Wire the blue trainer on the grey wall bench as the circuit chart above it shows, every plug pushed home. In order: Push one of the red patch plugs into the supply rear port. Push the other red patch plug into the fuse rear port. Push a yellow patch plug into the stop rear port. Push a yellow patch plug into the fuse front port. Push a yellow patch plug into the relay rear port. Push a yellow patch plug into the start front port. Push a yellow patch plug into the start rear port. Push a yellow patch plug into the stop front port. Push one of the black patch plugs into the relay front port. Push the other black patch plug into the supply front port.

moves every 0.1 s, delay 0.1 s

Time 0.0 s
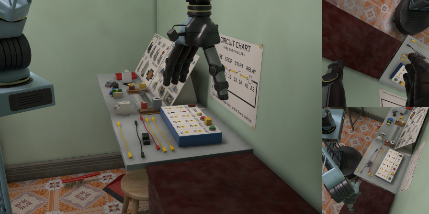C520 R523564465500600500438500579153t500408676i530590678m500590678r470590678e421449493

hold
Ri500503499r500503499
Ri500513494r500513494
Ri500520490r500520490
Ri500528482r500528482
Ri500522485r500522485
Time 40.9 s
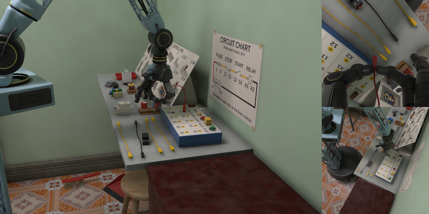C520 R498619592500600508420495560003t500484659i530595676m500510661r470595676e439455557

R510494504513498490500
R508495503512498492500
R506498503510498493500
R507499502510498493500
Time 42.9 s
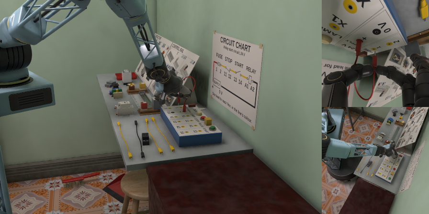C520 R520618606535564568412498547003t500484659i530594676m500510661r470595676e463493482

R505504506t500509495i500498501m500487492
R502502502501500500500i500499501
hold
Ri500501500r500501499
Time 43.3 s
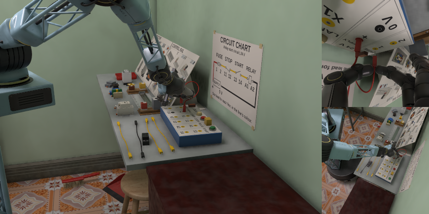C520 R522619608536563569412498547003t500484659i530593677m500510662r470593677e464496482

hold
hold
R499501500500500499500
R499503500501500498500
R499504501
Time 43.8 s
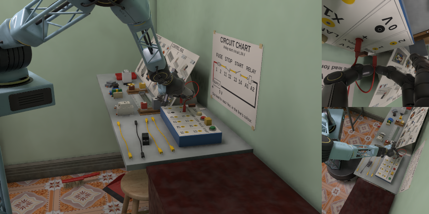C520 R522619608537562569412499547003t500484659i530594677m500510662r470594676e465497482

R499505500
R499504500
R500504500i500500499m500486491
R500504500t500511494m500484490r500501500
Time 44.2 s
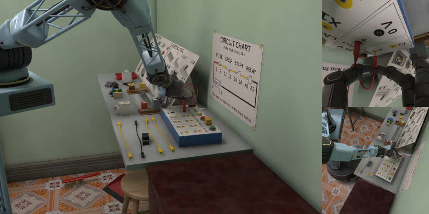C520 R522621608537562569412500547003t500484659i530594677m500510662r470594676e465499481

R500505500t500512492i500501499m500481488
R500506500t500514491m500479486
R500507500t500515491m500477485
R500508501t500516490m500475483
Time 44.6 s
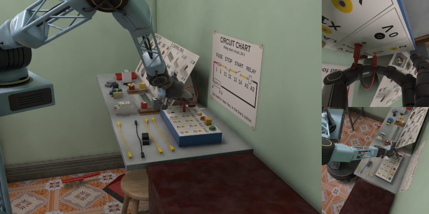C520 R522622608537562569412500547003t500484659i530595676m500510661r470595676e466500481

R499508500
R499509500
R499511501
R500510501
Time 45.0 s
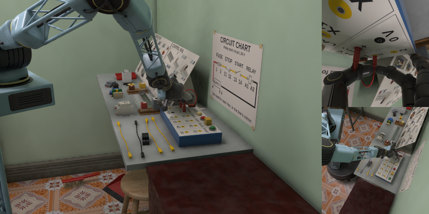C520 R522624608537562569412500547003t500484659i530595676m500510661r470595676e467501482

R499510500
R500510501
R501501500500500500500
R500501501
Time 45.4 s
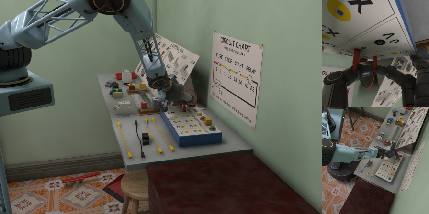C520 R522624608537562569412501547003t500484659i530595676m500510662r470595676e467501482

R500501501
hold
hold
hold
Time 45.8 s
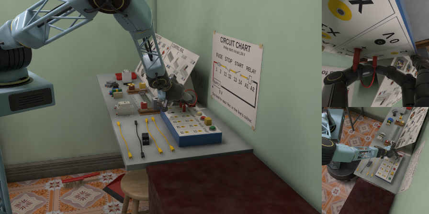C520 R522624608537562569412501547003t500484659i530595676m500510662r470595676e467501482

R500500500500500500500
hold
hold
hold
hold
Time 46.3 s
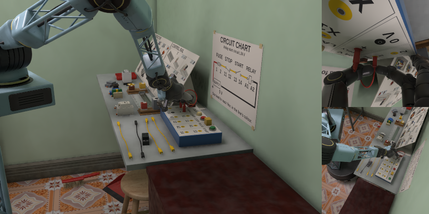C520 R522624608537562569412501547003t500484659i530595676m500510662r470595676e467500483

Rt500515491i500502499m500477484r500502499
R500501501501501501500t500507495i500512494m500489491r500513493
Rt500497499i500522487m500504496r500517491
Rt500493500i500522487m500510498r500522487
Rt500492500i500516489m500512499r500518487
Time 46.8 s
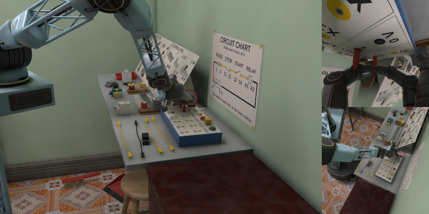C520 R522624608537562569412500548007t500483658i530613666m500512659r470611668e467500483

Rt500492499i500511491m500509501r500513490
Rt500494499i500507494r500508493
Rm500500501
hold
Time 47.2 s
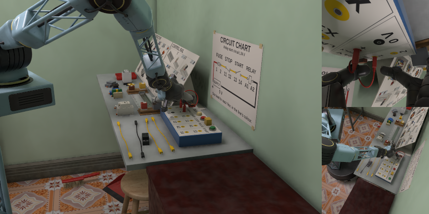C520 R522624608537562569412500548023t500475657i530625657m500521660r470623658e467501483

R499499500t500499500m500499500r500502498
R498495497
R496490493t500501501
R493485488
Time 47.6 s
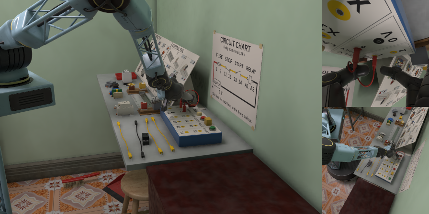C520 R521622607537562569412500548023t500474657i530625657m500520660r470622659e465499481

R490481482498499501500t500502501
R487483476494496503500t500502500
R484488471489494506500t500502500
R481494468485492508500
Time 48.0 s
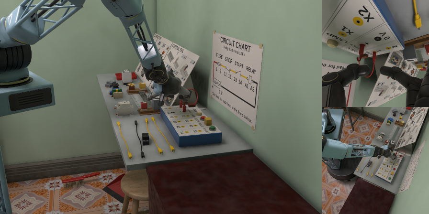C520 R515616597532569565410500544021t500476658i530625657m500520660r470623659e456486479

R479498464481490509500
R478501461478489509500e478455534
R476502458474488509500e480458541
R474503453471487509500e481459551
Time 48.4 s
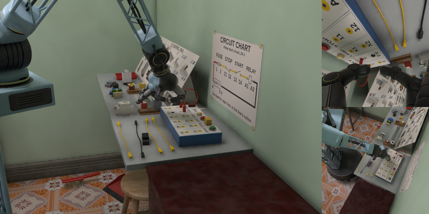C520 R505617580513589544404500529020t500477658i530625657m500520660r470623659e446468491

R472502451469486508500e484465553
R472502451468486507500e487473550
R473502450468487505500e491480547
R473502452469487503500e495486542
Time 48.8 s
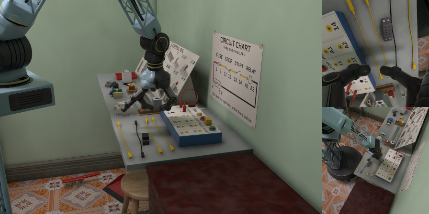C520 R492618557499600504400499509020t500477658i530625657m500520660r470623659e440456510

R473502453469487502500e498490542
R474503454469488500500e500494545
R475503456470488499500
R475506457471489498500
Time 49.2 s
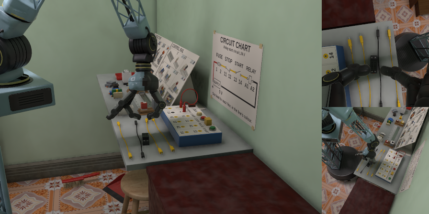C520 R481619537502593463400498491020t500477658i530625657m500520660r470623659e439452526

R476512458473490497500
R480523465479491497500
R484530473484493497500r500503497e540534523
R489532482490496498500e538535522
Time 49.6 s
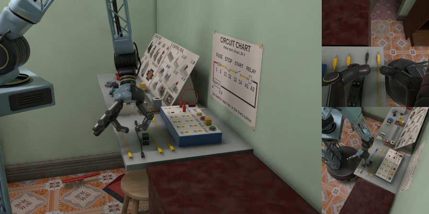C520 R472627521511578438402497479020t500477658i530625657m500520660r470623659e451461538

R493529490494498499500e530531521
R496520496
R498512499498499500500
R500505499
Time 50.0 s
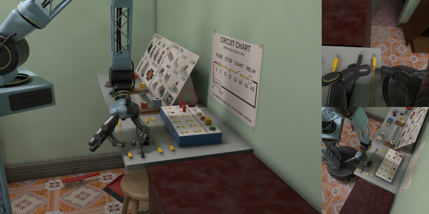C520 R470636518513574434403497477020t500477658i530625657m500520660r470622659e460471544

hold
hold
hold
R500502500500500499500
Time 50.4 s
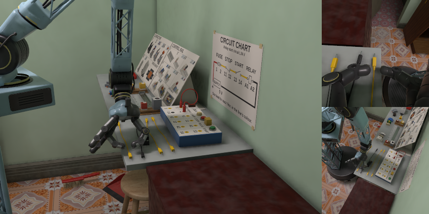C520 R470637518514574434403497476020t500477658i530625657m500520660r470622659e460471544

R501504499
R501505499
R501504499500499499500
R501504499
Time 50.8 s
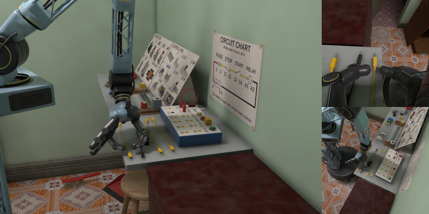C520 R471639517515574434403498476020t500477658i530625657m500520660r470622659e462473545

R500505499
R500505500
R500505500
R500504500
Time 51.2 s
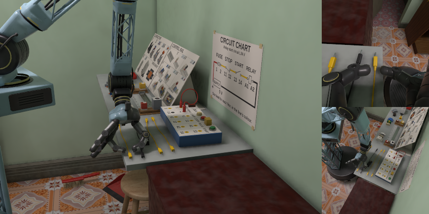C520 R471641517515573434403498476020t500477658i530625657m500520660r470622659e463475545

R500504500
R500503500
R500502500
R500502500
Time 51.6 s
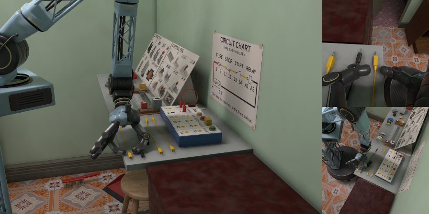C520 R471642517515573434403499476020t500477658i530625657m500520660r470622659e464477545

R500500500
hold
hold
hold
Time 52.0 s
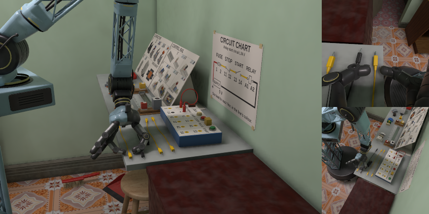C520 R471642517515573434403498476020t500477658i530625657m500520660r470622659e464476545

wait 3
R500500497
R501500495
R501500496
hold
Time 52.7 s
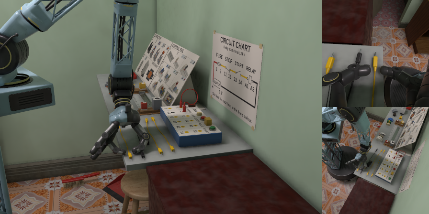C520 R471642516515573434403498476020t500477658i530625657m500520660r470622659e464476545

hold
Rt500501500m500499500r500502498
Rt500505500m500495500
hold
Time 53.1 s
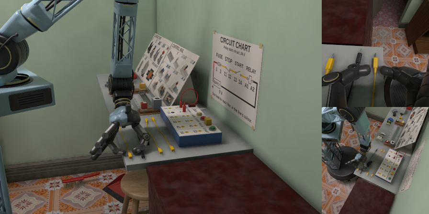C520 R471642516515573434403498476018t500478658i530625657m500519660r470622660e464476545

Rm500495500r500503497
Rt500504500m500495500
Rm500495500
Rt500503500m500495500
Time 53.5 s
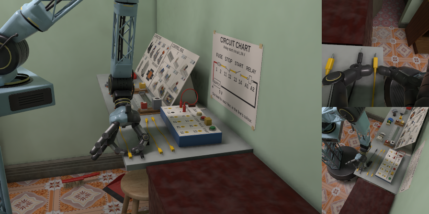C520 R471642516515573434403498476007t500483658i530625657m500513660r470621661e464476545

Rt500504500m500495500
Rt500499500m500499500
Rt500503498i500497503m500495497r500502498
Rt500504497i500494505m500493496r500501499
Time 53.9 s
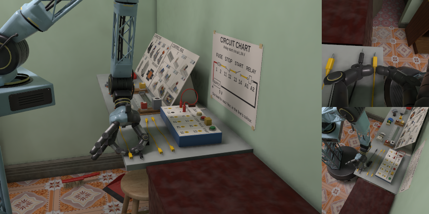C520 R471642516515573434403498476004t500484658i530625657m500511660r470620661e464476545

R500497499i500494505m500493496r500499500
R500494500t500505498m500492496r500499500
R500491500t500506497i500494504m500491495r500499500
R500488500i500492506r500500499
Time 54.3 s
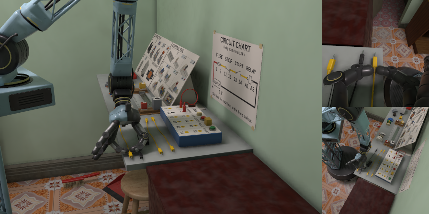C520 R471640516516573434403498475004t500484658i530618663m500511660r470614666e462474545

R500485500t500507496i500492506m500490494r500499500
R500482500i500492505m500489494r500499501
R500483500i500492505r500499501
R500486500i500492505
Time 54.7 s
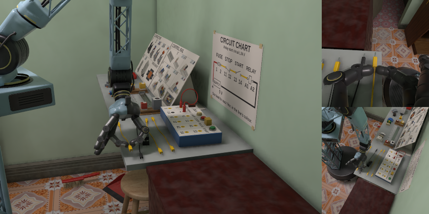C520 R471633516516574434403499475004t500484658i530608669m500511660r470609669e456467544

R500492500i500492505r500499500
Ri500492504r500499501
hold
Ri500496502r500496502
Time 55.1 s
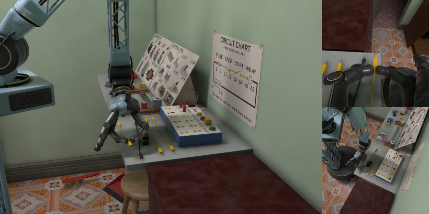C520 R471631516515573434403498476004t500484658i530598675m500511660r470609670e454465544

Ri500509495r500505496
Ri500513492r500508494
Ri500513492r500512491
Ri500513492r500512491
Ri500512491r500511491
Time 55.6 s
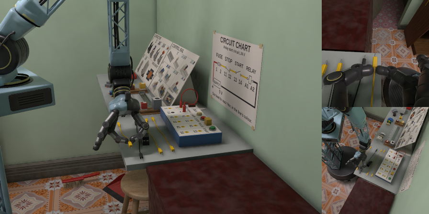C520 R471631516515573434403498476004t500484658i530610668m500511660r470616664e455465544

Ri500512491r500509492
Ri500510491r500504496
Rr500504496
hold
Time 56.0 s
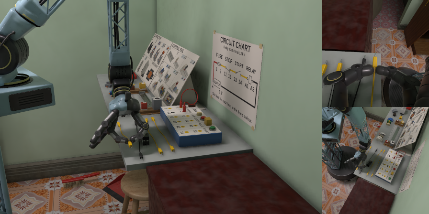C520 R471631516515573434403498476004t500484658i530624658m500511660r470623659e455465544

hold
R504489503503502501500
R508477506507504501500e472473481
R511467508511506502500
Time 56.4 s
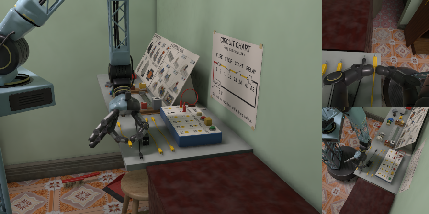C520 R472628517514575436403498477004t500484658i530626655m500511660r470625657e449460540

R514463509513507502500
R516460510515507502500
R517462512517508502500
R520464514518509502500
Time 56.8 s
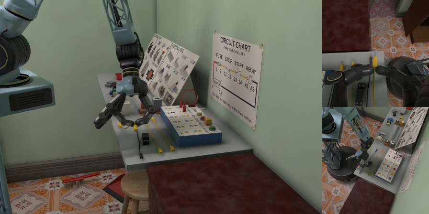C520 R478612521506587450401499487004t500484658i530626655m500511660r470625657e429446530

R523469518520510502500
R527482524524511500500
R530496529527513499500
R532505532528513498500e512513457
